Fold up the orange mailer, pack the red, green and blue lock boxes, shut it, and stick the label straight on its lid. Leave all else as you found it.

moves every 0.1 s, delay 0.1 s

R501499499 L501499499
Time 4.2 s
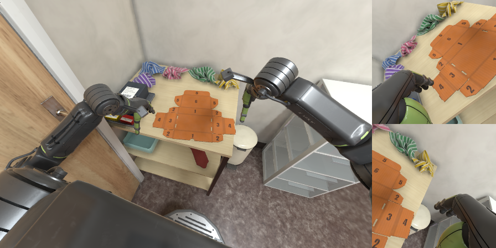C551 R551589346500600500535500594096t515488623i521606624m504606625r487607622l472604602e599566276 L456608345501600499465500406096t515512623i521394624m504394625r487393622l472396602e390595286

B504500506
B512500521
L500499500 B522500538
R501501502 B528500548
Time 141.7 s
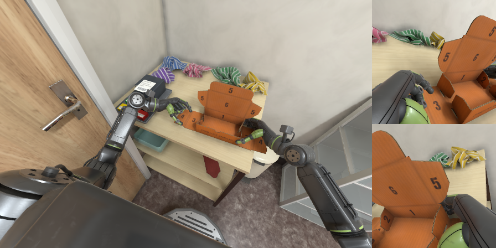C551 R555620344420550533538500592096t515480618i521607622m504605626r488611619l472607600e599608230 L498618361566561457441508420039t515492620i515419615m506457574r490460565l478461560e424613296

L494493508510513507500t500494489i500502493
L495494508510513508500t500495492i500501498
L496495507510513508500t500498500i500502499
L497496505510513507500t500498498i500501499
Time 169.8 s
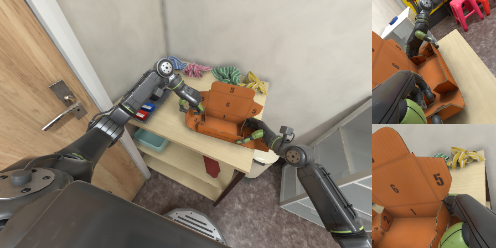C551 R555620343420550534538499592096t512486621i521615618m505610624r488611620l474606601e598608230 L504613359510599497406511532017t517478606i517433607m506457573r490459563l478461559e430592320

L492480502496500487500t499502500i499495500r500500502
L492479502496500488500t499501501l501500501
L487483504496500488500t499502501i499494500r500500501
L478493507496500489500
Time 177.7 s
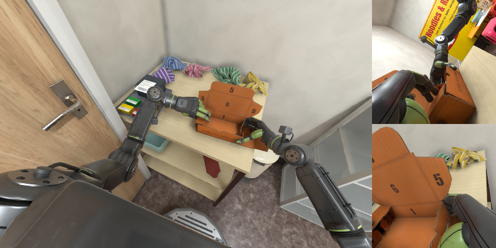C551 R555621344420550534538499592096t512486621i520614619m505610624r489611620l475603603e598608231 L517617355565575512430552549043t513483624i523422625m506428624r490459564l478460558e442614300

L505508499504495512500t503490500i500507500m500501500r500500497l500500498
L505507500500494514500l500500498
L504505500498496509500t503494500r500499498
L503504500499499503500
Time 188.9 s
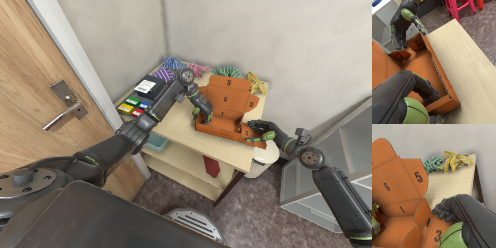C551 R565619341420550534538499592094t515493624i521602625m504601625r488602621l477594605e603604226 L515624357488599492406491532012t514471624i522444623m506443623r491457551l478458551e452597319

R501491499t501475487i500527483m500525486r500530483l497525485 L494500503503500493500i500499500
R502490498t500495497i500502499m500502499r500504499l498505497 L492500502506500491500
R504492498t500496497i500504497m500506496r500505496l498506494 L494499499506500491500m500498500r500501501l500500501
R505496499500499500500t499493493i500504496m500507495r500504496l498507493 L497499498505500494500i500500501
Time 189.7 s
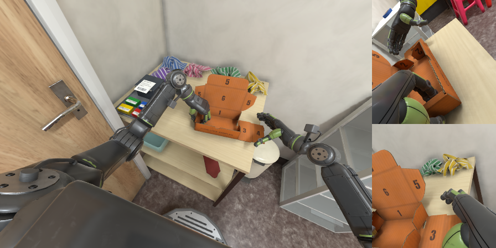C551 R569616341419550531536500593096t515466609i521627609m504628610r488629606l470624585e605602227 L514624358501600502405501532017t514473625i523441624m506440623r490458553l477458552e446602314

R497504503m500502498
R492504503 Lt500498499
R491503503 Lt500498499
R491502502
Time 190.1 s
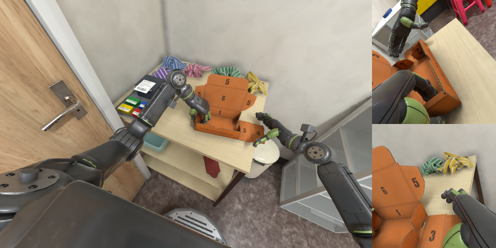C551 R567618343419550531536499593096t515464606i521630607m504630608r487631604l470624585e604603229 L514624357501600502405501532017t514472624i523441624m506440623r490458553l477458552e446602314

R491501502 Lt500497499i500502499
R492501501
R493500501
Lt500497500
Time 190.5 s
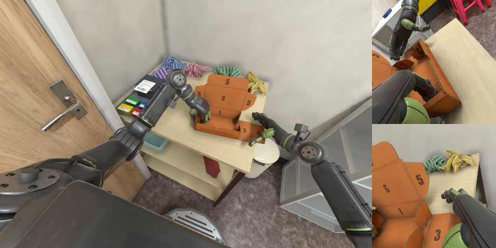C551 R564619344419550531536499593096t515464606i521630607m504630608r487631604l470624585e602604230 L514624357501600502405501532016t514472624i523441623m506440623r490458553l477458552e446602314

R498499500 Lt501495499i500497501m500498501r500502513l502503507
Lt501490498i500498501m500500501r500502511l502503506
Lt501487497i500501500m500502500r499500506l501501501
Lt501489498m500502500r499498500
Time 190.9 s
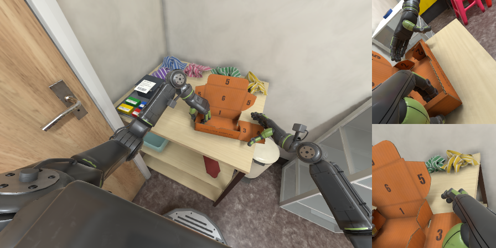C551 R564619344419550532536499593096t515464606i521630607m504630608r487631604l470624585e602604231 L514623358502600503405501532015t515470624i523439624m506439624r490459560l479461557e446602315

Lt501492498r499499498
Lt500496499i500501500r500499499l501499498
R499498498 Lt500498500i500500501m500499501
Lt500499500i500499501m500498501r500501501l500499499
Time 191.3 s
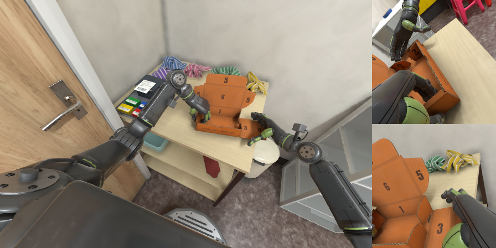C551 R564619344419550532536499593096t515464606i521630607m504630608r487631604l470624585e602604230 L514624358501600502405500532014t515469624i523439625m506440624r490457557l479459554e446602314

L499502499t500499500r500502503l500500501
Lt500499500r500502504l500501502
Lt500499500m500499500r500501504l501501502
Lt500500499i500499500r500501504l501501502
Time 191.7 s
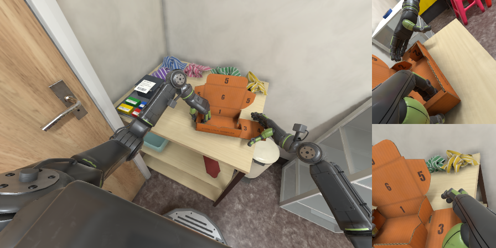C551 R564619344419550532536499593096t515464606i521630607m504630608r487631604l470624585e602604230 L514624358501600502405501532017t515470625i523438625m506438625r490459559l478460555e446602315

Lr500501504l501500502
Lr500501505
R497499502500499500500 L498504499499500500500t500499500l500500502
R493500506500497500500 Lt500497500i500502499l500500501
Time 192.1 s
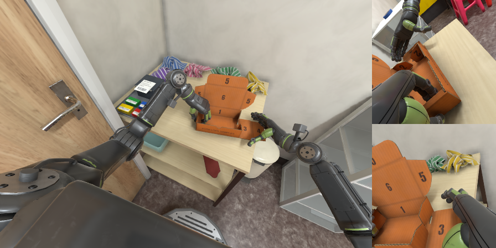C551 R563619344419550531536499593096t515464606i521630607m504630608r487631604l470624585e602604231 L514623358502600503405501532018t515470624i523437626m507438625r490460560l479460557e446602315

R489500509500496500500 Lt501494499i500503499m500502499r500500502l500500499
R486501512500496499500 Lt500495499r500499501
R484500514500495499500 Lt500497500i500501500m500501500l501499498
R482500515500495500500 Lt500498500m500499501
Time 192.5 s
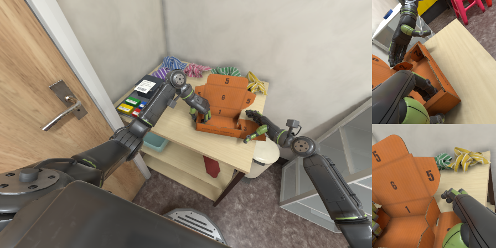C551 R558619349417550525529499596096t515464606i521630607m504630608r487631604l470624585e599605238 L514624358502600503405501532016t515469624i524438625m507439624r490458559l478460556e446602314

R484500513500495500500 Lt500499500l501500500
R488500510500496500500 Lr500501503
R492499507t500507507i500488510m500489509r500489509l502490510 Lr500501504l500501501
Rt500511509i500487510m500488510r500488510l502489511 L499503499t500499500l500500502
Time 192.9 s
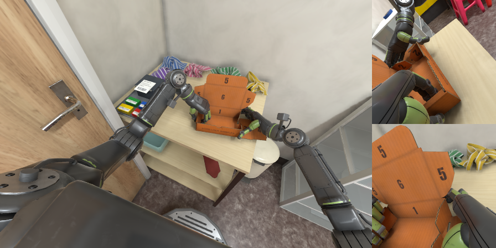C551 R553620354416550521524499597096t515465607i520628609m504628611r488629607l471621588e596605245 L514624358502600503405501532017t515470624i524438625m507438625r490459560l479460556e446602314

R499499499t500501502i501485510m500487509r500488510l501488511 Lt500499500i500499500
R500499498t501496495i501501498m500487508r500488508l500489508 Lt500499500r500500504l500500501
Rm500488507r500487507l500485509
R500499498m500488505r500486505 Li500501500m500499500
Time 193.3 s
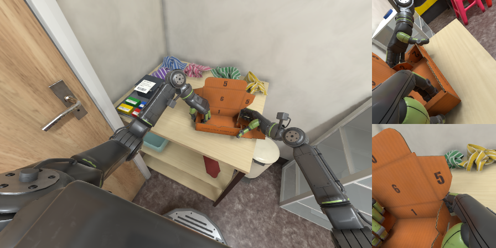C551 R553619354416550521524499597096t515464607i521622613m504612623r488612619l473603603e596604244 L514624358502600502405501532019t515472625i524437625m507438625r490459561l478460558e446602314

Rt500503503i500496503m500502499r500501500l499507495 Li500501500l501500501
R500499498t500508507i500491506m500504497r500506497l498513492 Lr500501503
Rt501511508i500490506m500503498r500507497
R501498499t500504503i501498501m500500499r500501500l499504497
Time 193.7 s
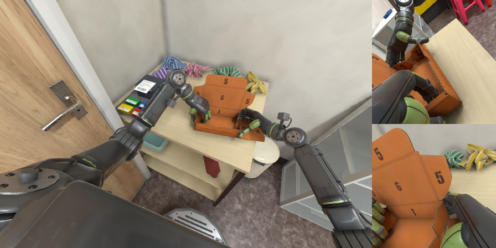C551 R554619353416550521524499597096t515469612i520616617m504613622r487613618l473608600e597604244 L514624358502600502405501532021t515473625i524437625m507437625r490460562l479461558e446602314

R501498499t500502500i501499501m500498501r500499500l499500500
R501498499t500502501i501497502m500497502r500498501l499498501
R501498499t500505503m500497502r500498501
R501499499i500496502m500497501r500499500
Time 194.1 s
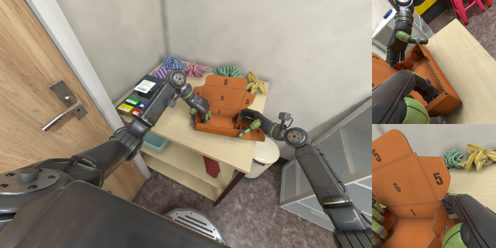C551 R555619353416550521524500597096t515474615i521615618m504610623r487612619l472604602e597604244 L514624358502600502405501532021t515473625i524437625m507437625r490460562l479461558e446602314

R501499499t500506503i500494503m500495502r500498501l499500500
Rt500507503i500494503m500495502
R499499500t500507503i500494503m500495502l499500500 L499499499500500500500
Rt500506502i500495502m500495501r500499500l500500501
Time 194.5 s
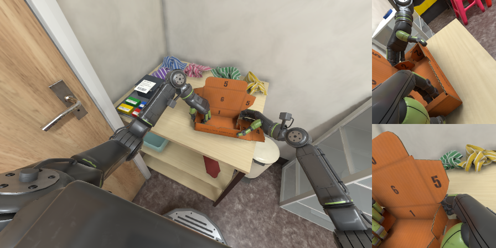C551 R555619353416550521524499597096t514480618i521610621m504607625r488610620l472602604e597604244 L514623358501600503405500532021t515473625i524437625m507437625r490460563l479461559e446602314

Rt501505502i500495502m500493501r500499500
Rm500493501l500499500
Ri500496502
R499499499
R499499498
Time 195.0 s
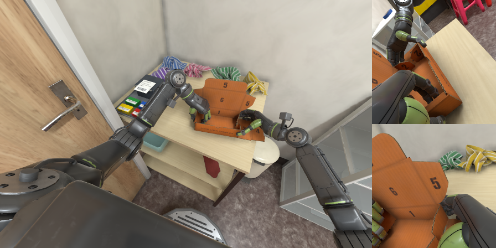C551 R555619353416550521524499597096t515481619i521609622m504606625r488609620l472601604e597604244 L513623358502600503405501532021t515473625i524437625m507437625r490460563l479460559e446602314

R500500498499499500500i500495502
hold
R500499499
hold
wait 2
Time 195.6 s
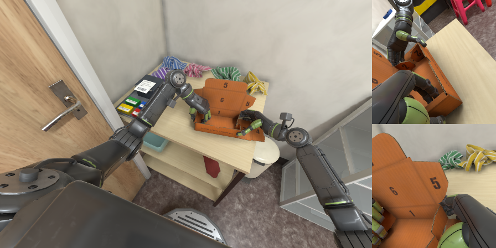C551 R555619353416550520523499597096t515481619i521610622m504606625r488609620l472601604e597604243 L514623358502600503405501532021t515473625i524437625m507437625r490460563l479460559e446602314

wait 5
R499498498
hold
hold
L500500500500499500500
L496500501502494498500t501488497i499505499m500504499
L493500501505489496500t502474491i498512496m499510496r500499499l500500498
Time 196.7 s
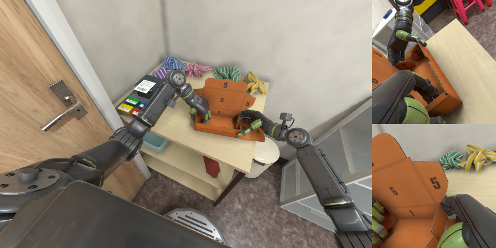C551 R555619352416550521523499597096t516481619i521610622m504606625r488609620l472601604e597604243 L513623358502600503405501530021t515473625i524437625m507437625r490460564l479460559e445603313

L492501501505492496500t504462483i497518493m499516492r500500497
L492500501504496495500t504460480i498516493m499515492r500500497l500500497
Rt498503501m499492501 Lt504463481i499512495r499499498
Lt503465482m499511495r499499498l501499498
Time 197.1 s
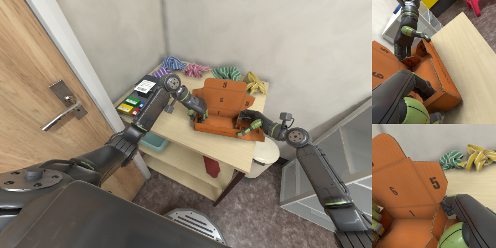C551 R555619352416550520523500597096t516481619i521610622m504606625r488609620l472601604e597604243 L512623358508599511403505522003t517464623i523446623m506445622r490457561l479460556e441606310

Lr500499498l501499498
Li497512495r500500498l500499498
Lt502467483m499513494r500500498l500500498
R500499499
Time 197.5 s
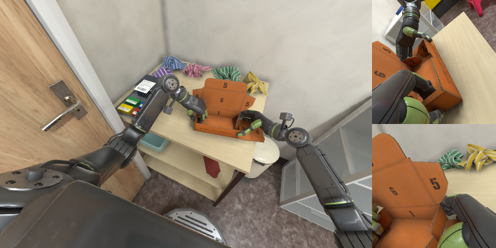C551 R555619352416550520523500597096t515480619i521609622m504605625r488609620l472601604e597604243 L511623358508599510402506521003t517463623i524445623m507444623r490456558l479459553e441606309

Li497513494r500500498l500499498
hold
Lt501470485i497512495m497512494
L500502500496500503500t500473487i498510496m497510495
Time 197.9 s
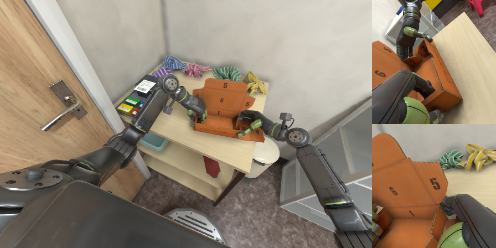C551 R555619352416550520523500597096t515480619i521609622m504605625r488609620l472601604e597604243 L511623358508599510402506521003t517463623i523445623m508444623r490456556l478458551e441606309

L500504500492500507500t500476489i498509497m497509496
Rt501504501i500497501m500494501 L500507501491500508500t500478490i499508497m498508497r500501500
L500509502490500508500t500479491i499507497m499507497
L500511502489500509500t500479492i499506498m500506498
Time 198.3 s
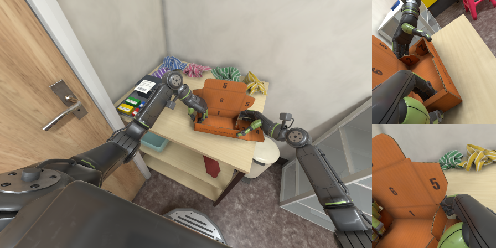C551 R555619353416550520523499597096t515481619i521609622m504606625r488609620l472601604e597604244 L512623359499600500402499522004t516464623i523446623m506445622r490457554l478458551e445602315

L499512502489499509500t502479491
L498512502491499506500t502479491i499505498
Lm500504499
L497512501t502479492
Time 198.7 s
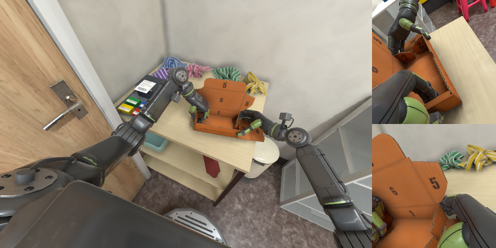C551 R555619353416550520523499597096t515481619i521610622m504606626r488609620l472601604e597604245 L512624359491599493403493523004t516466624i523446623m506446622r490457553l478458551e449599318

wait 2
L497511501495498502500t501482493i499502499m500502499
L498508500494498502500t501485495m500501500
Rt499503501i499496502m500492501l500499501 Lt501486496i500501500
L499511500t501487496i500501500m499500500
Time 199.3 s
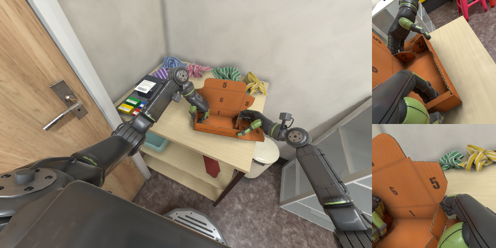C551 R555619353416550520523499597096t515481619i521610622m504606626r488609620l472601604e597604244 L512623359490599492403492522005t515466624i522446623m506445623r490457553l478458551e449598318

L498514500495499501500t501488496i501500500
Rt500504501l500501500 L498516500t501488496
L498517500i500499500
L497518500t501489496m501500500
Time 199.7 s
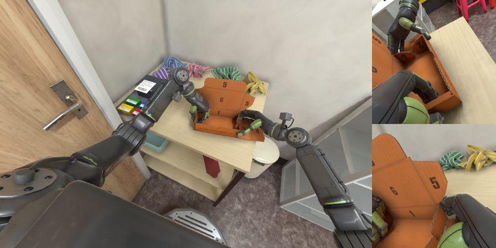C551 R555619353416550521523499597096t515481619i521611622m504606626r488609620l472601604e598604245 L512624359490599492403492522007t515467624i523445624m505445623r490457552l478458551e449598318

L497518500
L497518500
L497519500t500488497
Lm500499500
L496519500
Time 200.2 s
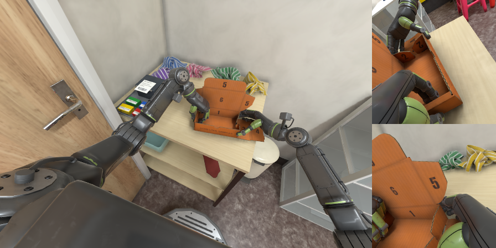C551 R555618353416550520523499597096t515481619i521611622m504606626r488609620l473600604e597604245 L513624360490599493403492523008t516468624i523445624m506444623r490457552l478458551e449598318

hold
Lt500488497
R500501502500500500500 L500501502500500500500
hold
Lt500489497i500502500m500502500
hold
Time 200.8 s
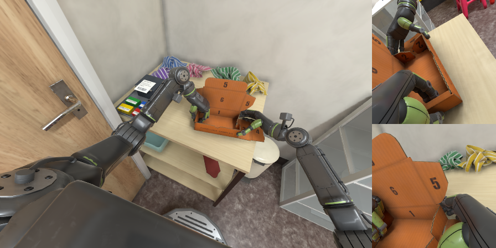C551 R555619353416550521523499597096t515481618i521611622m504606626r488609620l473600605e597604244 L512624359490599495403491523007t516466624i523444624m506444623r490457554l478458551e449598317

hold
hold
L499503499497499500500
L499504498494499501500
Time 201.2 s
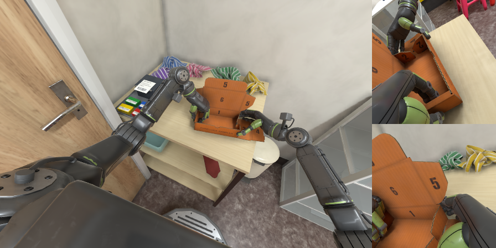C551 R555619353416550521523499597096t515481618i521611622m504606626r488609620l473600605e597604244 L512624359490599494403492523006t516466624i523445624m506444623r490457554l478458551e449598317

L498505497492498501500
L497508497
L497511497496499501500t502488496
L497514498
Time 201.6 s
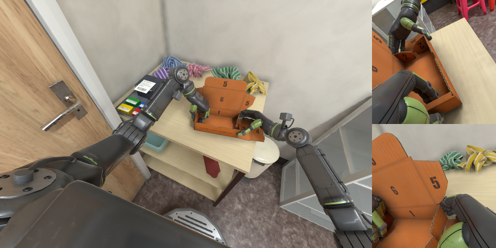C551 R555619353416550521523499597096t515481618i521611622m504606626r488609620l473600605e597604244 L512623359490599489403492522007t514467625i523446624m506445623r490457553l478458551e450597318

L497516498t502488496
L497517498
L496518497
L496519497
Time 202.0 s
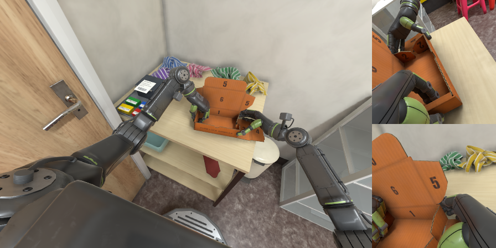C551 R555619353416550521523499597096t515481619i521611622m504606626r488609620l473600605e597604245 L513624360490599491403492522007t515468624i523446624m506445623r490457552l478458551e450598319

hold
hold
R498499500t502502501i500497501m500495501 L498509498t501485496m500501500
R498498499t499501500i500499500m500498500l500501500 L499501499t502483495i500502499m500502499
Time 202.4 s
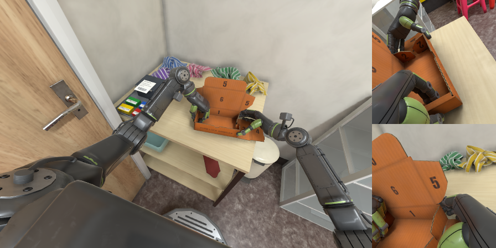C551 R555618353416550521523499597096t516481619i521610622m504606626r488609620l473600605e597604244 L513624360489599490403491522007t515468624i523446624m506445623r490457552l478458551e450597319

Rt499499499i500501499m500501499r500501499 L500500499
Rt500497498i500504498m500503498r500504498l500502499 L501501499
Rt505494497i500505497m500505497r500506497l500504498
Rt498492496i500511492m500513491r500509494l500515489 Lm499502499
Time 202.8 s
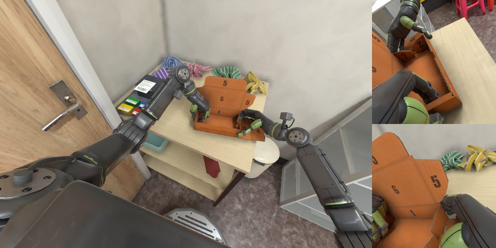C551 R555618353416550520523499597096t517477617i521615619m504610623r488613618l473603603e598604243 L513623359488599488403491522006t515467624i523446624m507445623r490457553l478458551e451597318

Rt498496498i500510492m500513490r500509494 Li499502499
Ri500507494m500512490l499509493
Rt500500499i500500499m500503498l499505496 Lt502485495i499505498m500505498
Ri500497502m500499502l499503497
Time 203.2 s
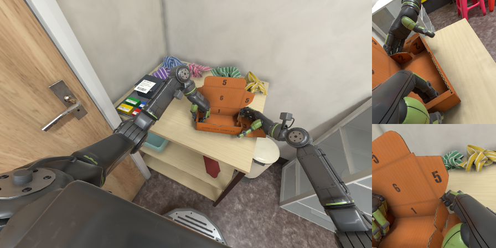C551 R554618352416550520523499597096t515473614i521624612m504624613r487621612l472616593e597604243 L513623359489599488403492522005t515465624i523445624m506445623r490457553l478458551e450597318

hold
Ri500498502
hold
hold
R499499500
Ri501498501
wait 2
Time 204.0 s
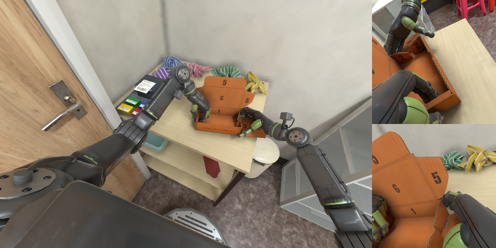C551 R555618353416550520523499597096t513473614i521621615m504622616r487621612l472616593e597604243 L513623359489599488403492522005t515465624i523445624m506445623r490457553l478458551e451597318

Ri500499501 L499503499t502486496m500504499
L499506499
L499508499t501488496i499504499m500503499
L499510499i499503499
L499513499
